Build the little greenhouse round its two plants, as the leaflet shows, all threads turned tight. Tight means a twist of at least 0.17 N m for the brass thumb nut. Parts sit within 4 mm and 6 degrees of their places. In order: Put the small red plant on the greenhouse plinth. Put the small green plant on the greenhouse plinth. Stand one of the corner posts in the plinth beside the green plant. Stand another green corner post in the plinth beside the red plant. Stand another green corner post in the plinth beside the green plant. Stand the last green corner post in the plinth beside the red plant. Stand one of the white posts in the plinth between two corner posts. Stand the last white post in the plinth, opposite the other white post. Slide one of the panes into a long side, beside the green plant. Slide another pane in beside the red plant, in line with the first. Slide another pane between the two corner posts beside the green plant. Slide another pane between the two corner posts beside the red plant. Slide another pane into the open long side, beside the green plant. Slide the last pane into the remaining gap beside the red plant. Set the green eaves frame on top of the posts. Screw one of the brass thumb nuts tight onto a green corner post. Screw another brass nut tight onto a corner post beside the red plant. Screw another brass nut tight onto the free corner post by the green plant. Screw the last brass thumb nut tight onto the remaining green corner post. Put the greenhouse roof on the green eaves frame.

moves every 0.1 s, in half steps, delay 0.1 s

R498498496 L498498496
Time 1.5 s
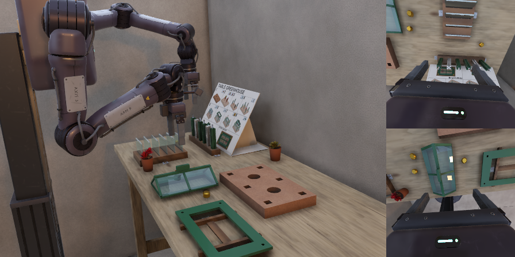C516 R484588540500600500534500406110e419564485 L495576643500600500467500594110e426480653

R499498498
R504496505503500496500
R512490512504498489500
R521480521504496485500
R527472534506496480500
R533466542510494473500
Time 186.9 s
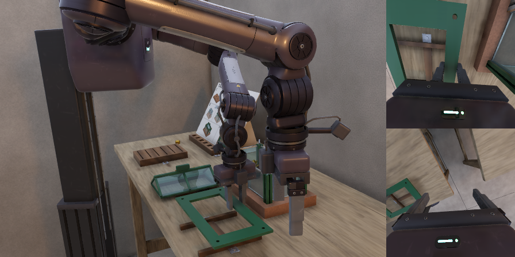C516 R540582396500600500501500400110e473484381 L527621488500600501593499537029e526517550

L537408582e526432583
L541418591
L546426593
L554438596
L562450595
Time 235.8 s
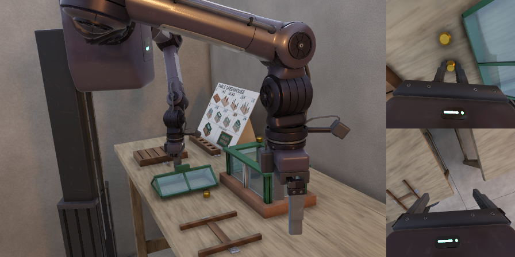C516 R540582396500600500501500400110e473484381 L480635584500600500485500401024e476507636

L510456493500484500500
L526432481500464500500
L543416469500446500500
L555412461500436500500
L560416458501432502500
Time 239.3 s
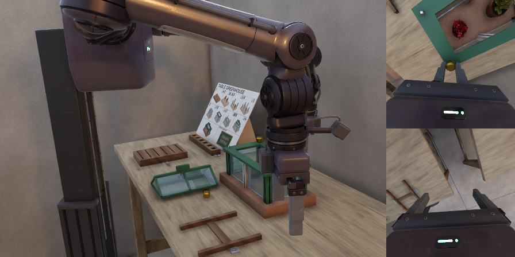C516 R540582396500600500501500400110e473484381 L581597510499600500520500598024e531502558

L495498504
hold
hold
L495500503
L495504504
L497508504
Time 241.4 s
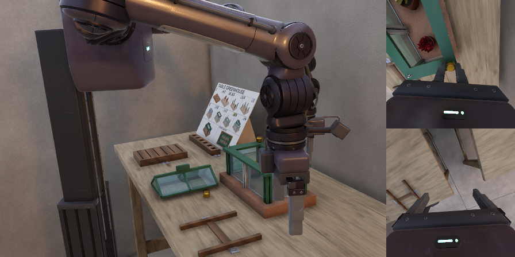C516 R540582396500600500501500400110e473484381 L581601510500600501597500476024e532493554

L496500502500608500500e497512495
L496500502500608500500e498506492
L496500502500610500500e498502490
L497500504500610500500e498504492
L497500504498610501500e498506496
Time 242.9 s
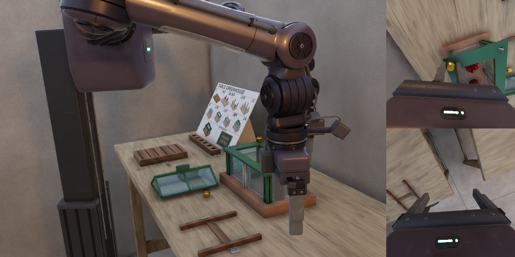C516 R540582396500600500501500400110e473484381 L581601510500600500403500525024e532494555

L496498502500562500500
L497498504500520500500
hold
L497498504500500500500
hold
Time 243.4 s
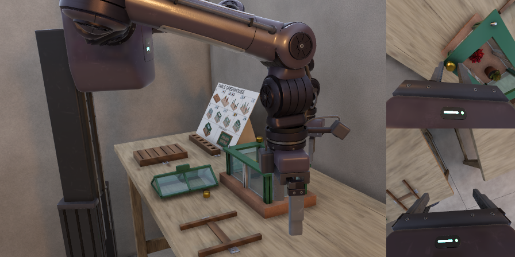C516 R540582396500600500501500400110e473484381 L581601510499600500414500551034e532492554

hold
hold
L495500503499452498500
L496500502499406498500
L497498504500392500500
L498498505500390500500
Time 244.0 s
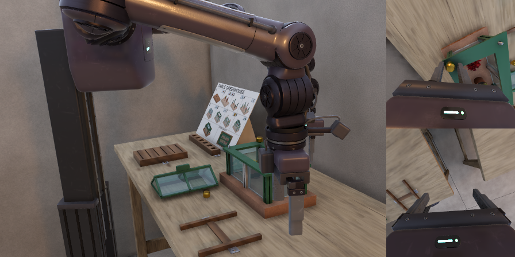C516 R540582396500600500501500400110e473484381 L581601510500600500400500496034e532496556

L495498504500390500500
L495498503500390500500
L496500502500392500500
L497500504500392500500
L497498504500390500500
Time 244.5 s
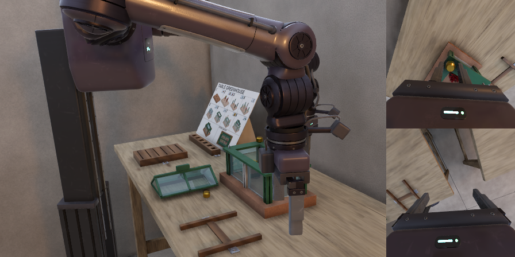C516 R540582396500600500501500400110e473484381 L581601510500600500445500417034e531502558

L495498504500390500500
L495498503500392500500
L496498502500392500500
L496498502500390500500
L495498503500390500500
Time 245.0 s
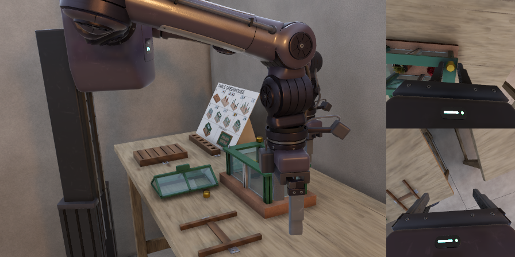C516 R540582396500600500501500400110e473484381 L581601510500600500555500416034e530509558

L495498503500390500500
L495500504500390500500
L497498504500390500500
L496498502500392500500
L496498502500392500500
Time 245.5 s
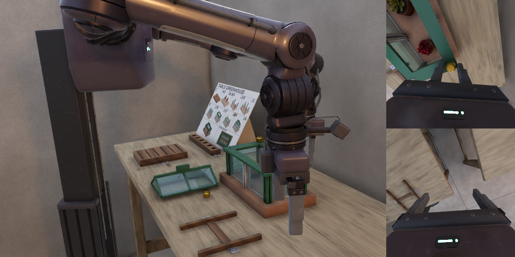C516 R540582396500600500501500400110e473484381 L581601510500600500600500506034e528514559

L495498503500390500500
L495498503500390500500
L495500503500390500500
L496498502500390500500
L496498502500390500500
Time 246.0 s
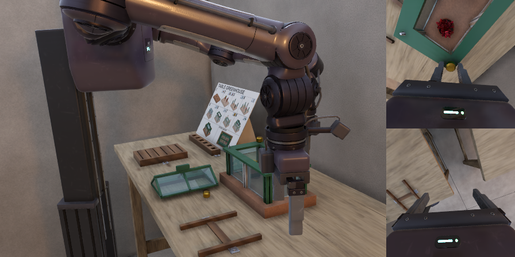C516 R540582396500600500501500400110e473484381 L581601510500600500543500590034e527518558

L497498504500392500500
L495498504500398500487
L495498504499438498500
L496498502499480498500
hold
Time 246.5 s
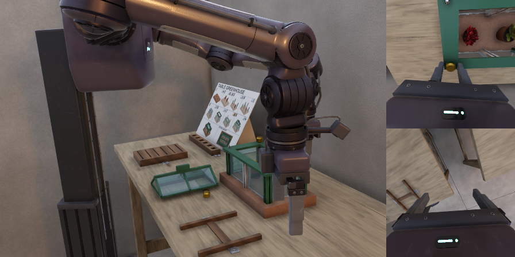C516 R540582396500600500501500400110e473484381 L581601510500600500475500597034e525521558

hold
L497498504500500500500
hold
hold
L495498503500546500496e506484493
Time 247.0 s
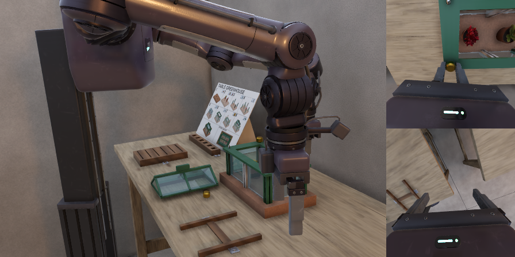C516 R540582396500600500501500400110e473484381 L581601510500600500475500597024e525521558

L495498503500592500500
L497498504500606500500
L497498504500608500500
L496498502500608500500
L496498502500608500500
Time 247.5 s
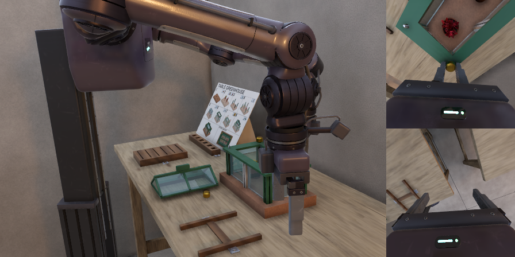C516 R540582396500600500501500400110e473484381 L581601510499600500566500576024e527516558

L496498502500608500500
L496498502500608500500
L496498502499608498500
L496498502497608499500
L495498504498608501500
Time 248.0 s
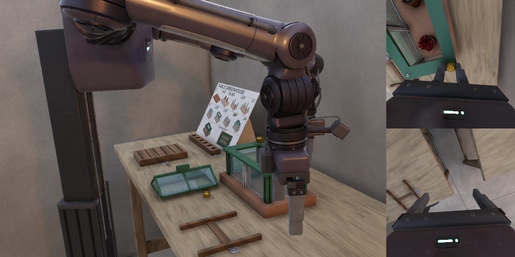C516 R540582396500600500501500400110e473484381 L581601510500600500598500482024e529513558

L495498504500608500500
L497498504500608500500
L496498502500608500500
L496496502499608498500e506476493
L496496502499608498500
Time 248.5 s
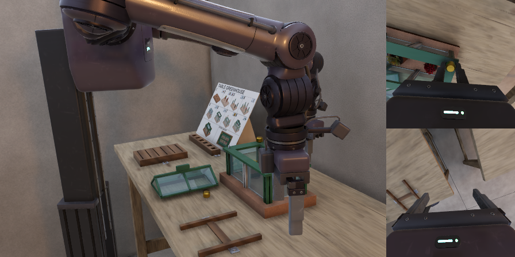C516 R540582396500600500501500400110e473484381 L581601510500600501534501406024e530508558

L497496504500608500500
L496496502500608500500
L496496502500608500500
L497496504499608498500
L495496504497608499500
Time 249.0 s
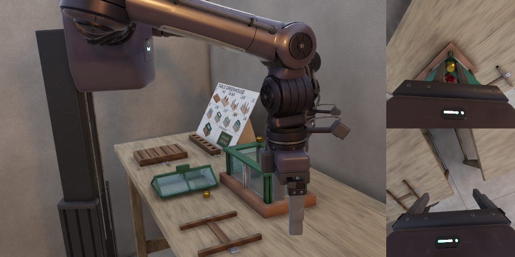C516 R540582396500600500501500400110e473484381 L581601510500600501444501417024e531503557

L495498504500608500500
L496498502500608500500
L496496502500608500500
L496496502500608500500
L497496504500600500510
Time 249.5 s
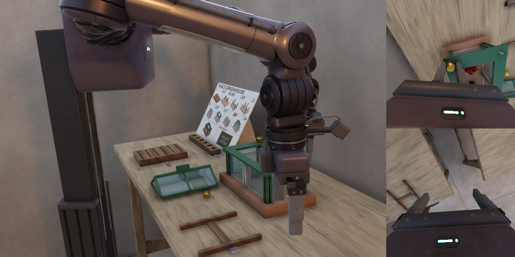C516 R540582396500600500501500400110e473484381 L581601510500600500400500507024e532497556

L497496504500562500500
hold
hold
hold
hold
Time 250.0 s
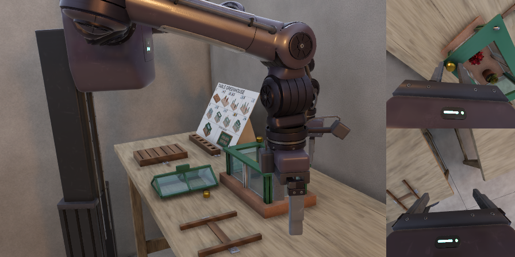C516 R540582396500600500501500400110e473484381 L581601510500600500410500543034e532493555

hold
hold
L496500502500454500500
L496500502500408500500
L495500504500394500500
L496498506500392500500
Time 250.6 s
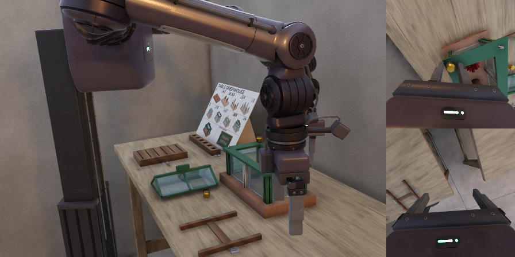C516 R540582396500600500501500400110e473484381 L581601510500600500401500489034e532497556

L495498504500392500500
L495498503500392500500
L495498503500394500500
L497500504500392500500
L497500504500392500500
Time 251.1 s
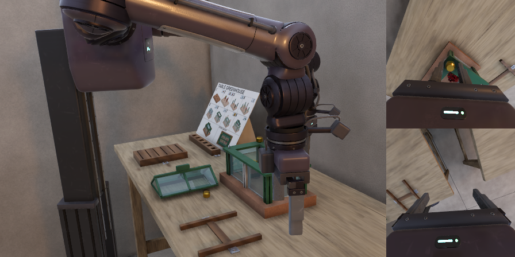C516 R540582396500600500501500400110e473484381 L581601510500600500459500409034e531504558

L497498504500392500500
L495498503500392500500
L495498503502392499500
L495498503502394499500
L496498502500394500500
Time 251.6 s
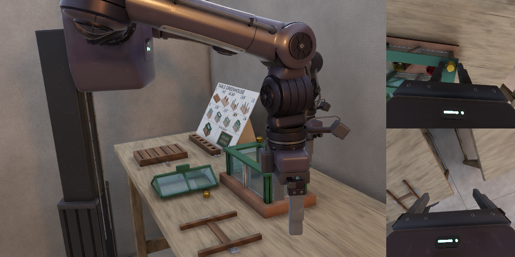C516 R540582396500600500501500400110e473484381 L581601510500600501558501419034e530510558

L497498504500392500500
L495498503500392500500
L495498503500392500500
L496498502500392500500
L496498502500392500500
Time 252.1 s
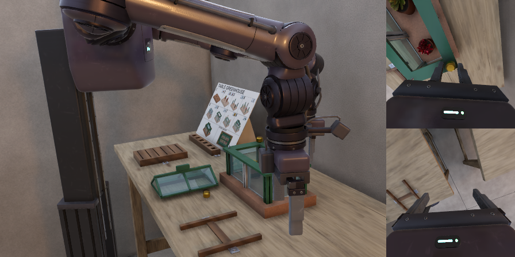C516 R540582396500600500501500400110e473484381 L581601510499600500600501509034e528514558

L495500503500392500500
L495498504499392498500
L495498504500394500500
L497498504500392500500
L496498502500392500500
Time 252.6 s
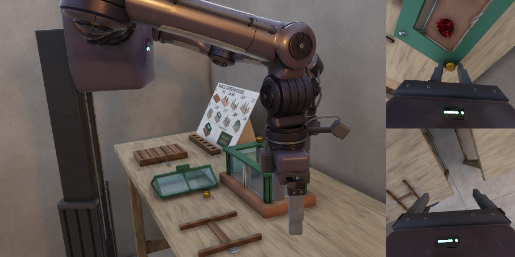C516 R540582396500600500501500400110e473484381 L581601510500600500552500585034e527518559

L496498502500392500500
L495498503500400500486e498502490
L495498503500438500500
hold
hold
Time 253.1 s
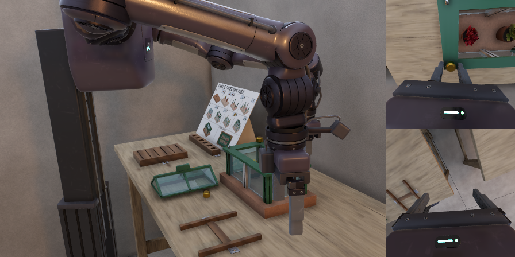C516 R540582396500600500501500400110e473484381 L580601510500600500475500597031e526520558

hold
hold
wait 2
L497498504499546498500
L497498504499592498500
L496498502500606500500
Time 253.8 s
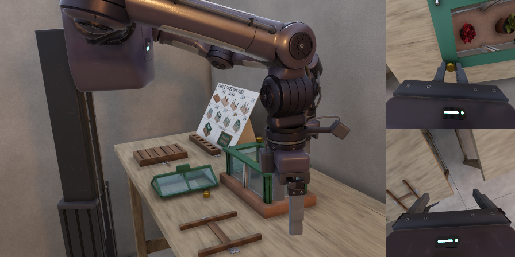C516 R540582396500600500501500400110e473484381 L581601510500600500510500599024e526519559

L496498502500608500500
L496498502500608500500
L496498502500608500500
L496498502500608500500
L496498502500608500500
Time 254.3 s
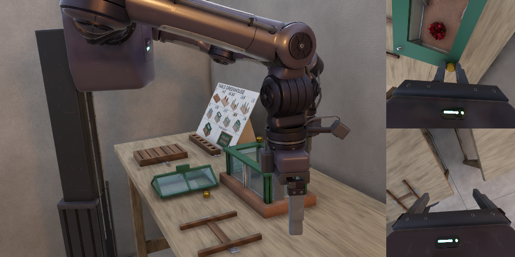C516 R540582396500600500501500400110e473484381 L581601510499600500586501551024e527516558

L496498502499608498500
L496498502499608498500
L495498504500608500500
L495498503500608500500
L496498502500608500500e505478487
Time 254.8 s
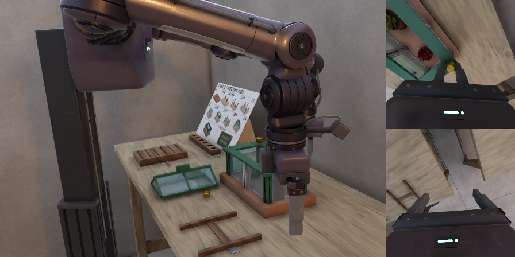C516 R540582396500600500501500400110e473484381 L581601510500600500582500443024e529512558

L497498504500608500500
L497498504500608500500
L495498503500608500500
L495498503500608500500
L497498504498608501500
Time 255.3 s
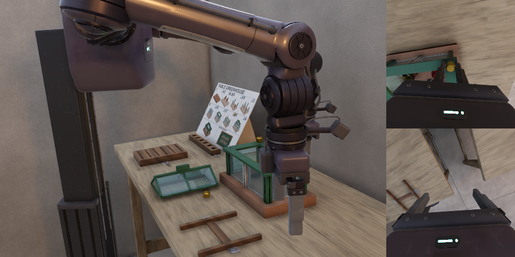C516 R540582396500600500501500400110e473484381 L581601510500600501502501400024e530507558

L497498504498608501500
L496498502499608498500
L496498502499608498500
L497498504500608500500
L497498504500608500500
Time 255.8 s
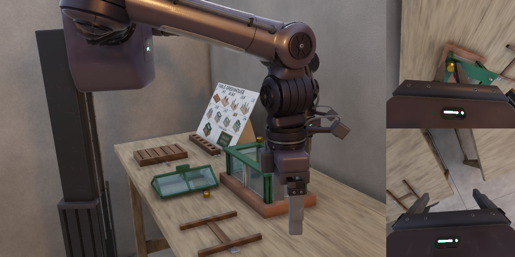C516 R540582396500600500501500400110e473484381 L581601510500600500410500457024e531500557

L496498502500608500500
L496498502499608498500
L496498502499600498510
L497498504500560500500
L497498504500520500500
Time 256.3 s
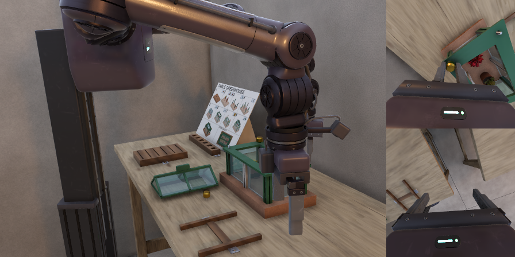C516 R540582396500600500501500400110e473484381 L581601510500600500409500542024e532494555

hold
hold
hold
hold
hold
L496498502500454500500
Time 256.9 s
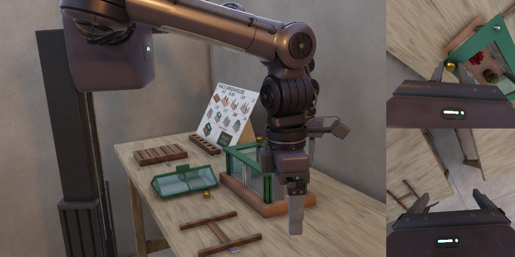C516 R540582396500600500501500400110e473484381 L581601510500600500410500544034e532494555

L496498502500408500500
L495498504500394500500
L496498506500392500500
L495498504500392500500
L497498504500392500500
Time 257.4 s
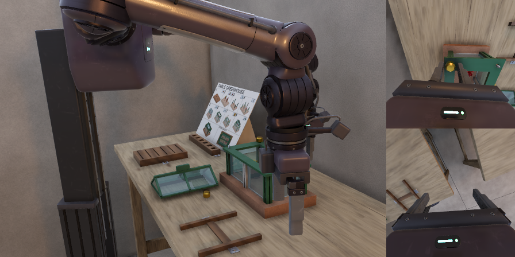C516 R540582396500600500501500400110e473484381 L581601510500600500409500459034e531499557

L496500502500392500500
L496500502500392500500
L495498504500392500500
L495498504500392500500
L497498504500392500500
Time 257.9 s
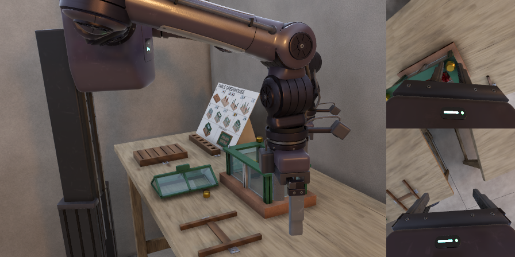C516 R540582396500600500501500400110e473484381 L581601510500600500489500401034e530506558

L496498502500392500500
L495498503500394500500
L495498503500394500500
L495498503500392500500
L496498502500392500500
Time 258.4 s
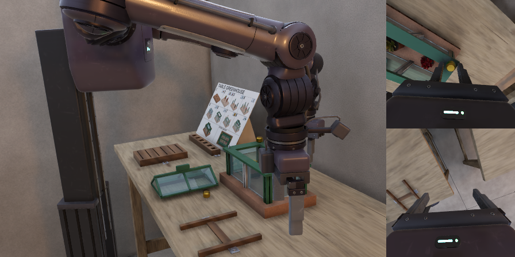C516 R540582396500600500501500400110e473484381 L581601510500600500586500449034e529512559

L495500504500392500500
L497498504502392499500
L496498502500392500500
L496498500500392500500
L495498504500392500500
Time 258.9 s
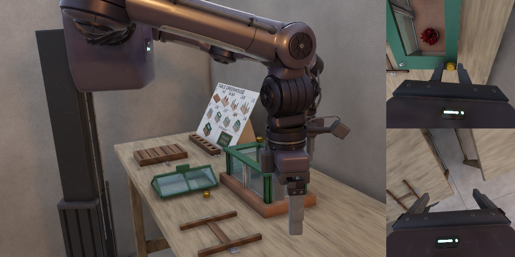C516 R540582396500600500501500400110e473484381 L581601510500600500587500549034e527516558

L495498503500392500500e498504490
L495498504500392500500
L497498504500392500500
L495498503500392500500
L495498503500400500486
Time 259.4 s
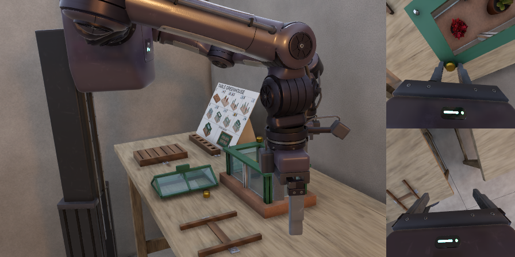C516 R540582396500600500501500400110e473484381 L581601510500600500502500600034e526519558

L496498502500438500500
hold
L497498504499498498500
hold
hold
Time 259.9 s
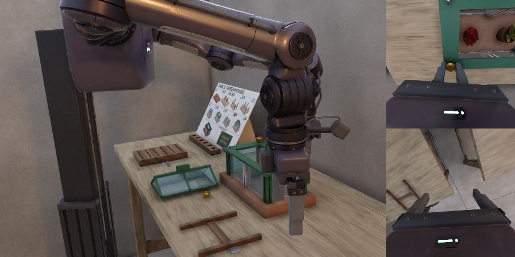C516 R540582396500600500501500400110e473484381 L581601510500600500475500597024e526520558

hold
hold
L496498502500546500500
L496498502500592500500
L496498502500606500500
L496498502500608500500
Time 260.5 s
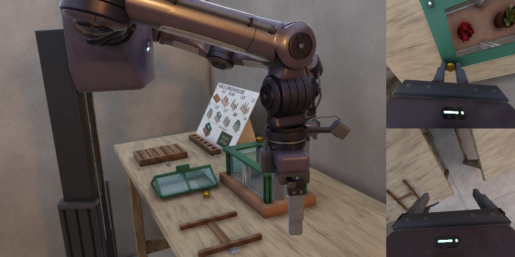C516 R540582396500600500501500400110e473484381 L581601510500600500520500598024e526519558

L496498502500608500500
L496498502500608500500
L496498502499608498500
L496498502499608498500
L497498504500608500500
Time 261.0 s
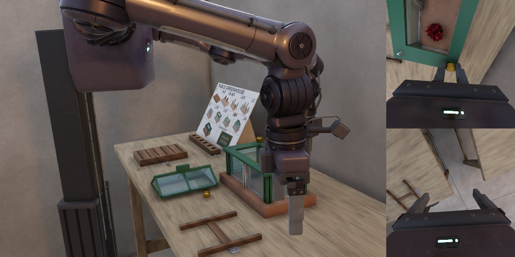C516 R540582396500600500501500400110e473484381 L581601510500600500595500533024e528515559

L496498502500608500500e505478487
L495498503500608500500
L495498503499608498500
L496498502499608498500
L497498504500608500500
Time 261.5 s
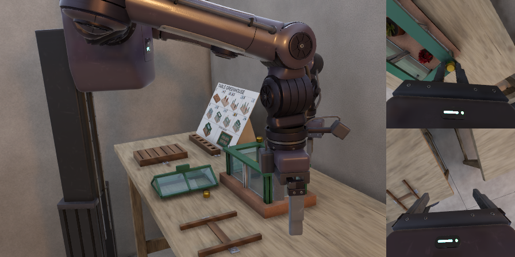C516 R540582396500600500501500400110e473484381 L581601510500600500576500435024e529511559

L497498504500608500500
L496498502500608500500
L496498502500608500500
L496498502499608498500
L497498504497608499500
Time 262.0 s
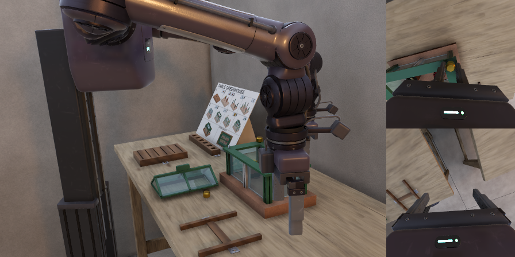C516 R540582396500600500501500400110e473484381 L581601510500600500482500402024e530506558

L495498504498608501500
L495498503500608500500
L496498502502608499500e501472478
L496498502500608500500
L497498504500608500500
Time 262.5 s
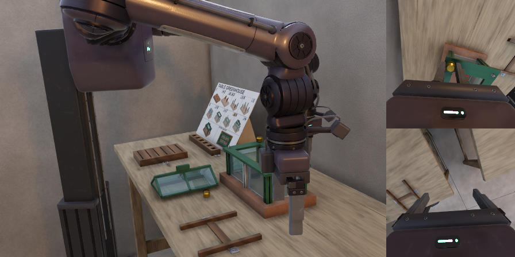C516 R540582396500600500501500400110e473484381 L581601510500600500406500466024e531499556

L496498502500608500500
L497498504500600500510
L497498504500562500500
hold
hold
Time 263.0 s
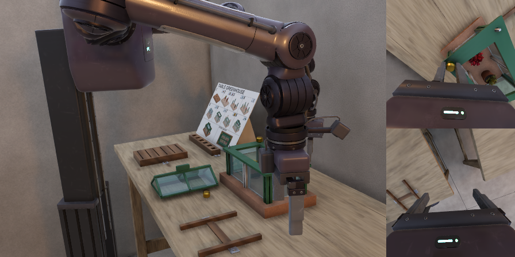C516 R540582396500600500501500400110e473484381 L581602510500600501410499543024e532494554

hold
hold
hold
hold
L495498503499454498500
L496498502499408498500
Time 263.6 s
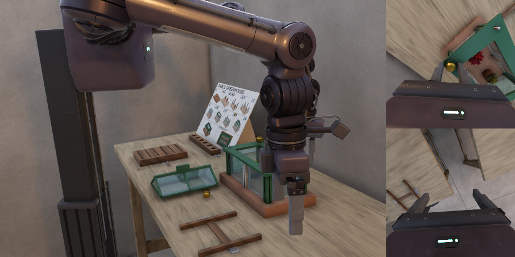C516 R540582396500600500501500400110e473484381 L581601510500600501410499543034e532494554

L497500504500394500500
L498498505500392500500
L495498504499392498500
L495498504499392498500
L495500503500392500500
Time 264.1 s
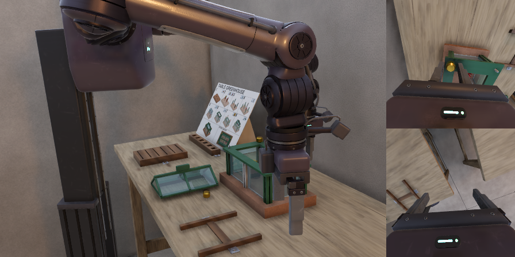C516 R540582396500600500501500400110e473484381 L581601510500600500413500450034e531500557

L497498504500394500500
L496498502500392500500
L497498504500392500500
L495498503500394500500
L495500504500392500500
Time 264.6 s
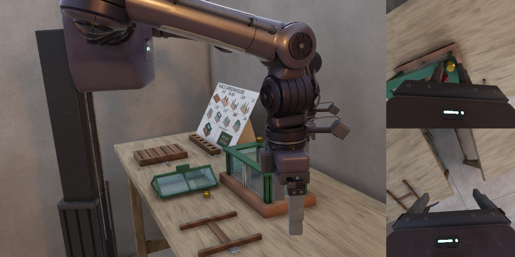C516 R540582396500600500501500400110e473484381 L581601510500600500510500400034e530508558

L495498503500392500500
L496498502500392500500
L496498502500392500500
L495498503500392500500
L495498503500392500500
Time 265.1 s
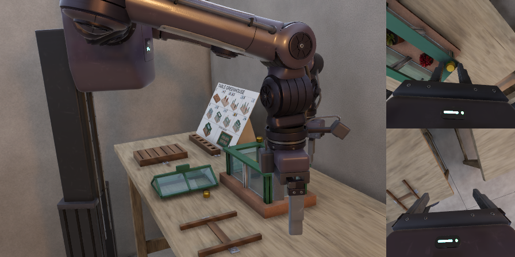C516 R540582396500600500501500400110e473484381 L581601510500600500591500458034e529513558

L497498504500394500500
L496498502500394500500
L495498503500392500500
L495498503500392500500
L495500504500392500500
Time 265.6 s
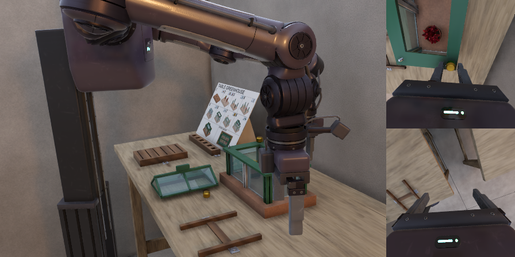C516 R540582396500600500501500400110e473484381 L581601510499600500588501548034e527516558

L496498502500392500500
L496498502500392500500
L496498502500392500500
L495500504500400500466
L495498504500438500500
